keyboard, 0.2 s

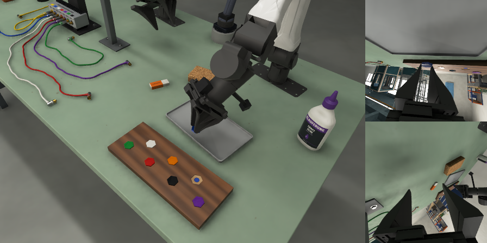R -57 445 911, 20 76 -62, 81 -48 -33, 75. L 44 497 460, -67 71 -20, 29 1 -96, 22. Camera 545, 1 72 69, 100 -2 0

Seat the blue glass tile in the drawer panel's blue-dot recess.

L> a1 r1 s31 q7 j2 x4
